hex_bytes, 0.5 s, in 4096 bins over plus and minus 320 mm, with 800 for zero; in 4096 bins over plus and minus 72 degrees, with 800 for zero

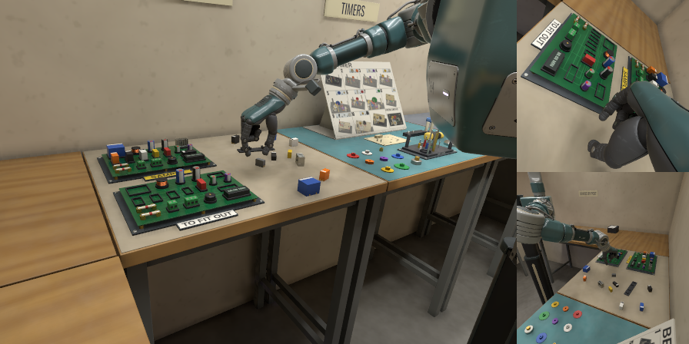R 10 258 772, -2 100 0, -92 -2 -39, 18, tips 15 24 124, 15 70 125, 6 44 72, -10 41 64, -22 39 58. Base. Camera 1178, 2 38 93, 100 -5 0

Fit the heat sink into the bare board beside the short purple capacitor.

7054B584D819800895CF58008008008008008007FF80180E8007F780F8027FF809800800800
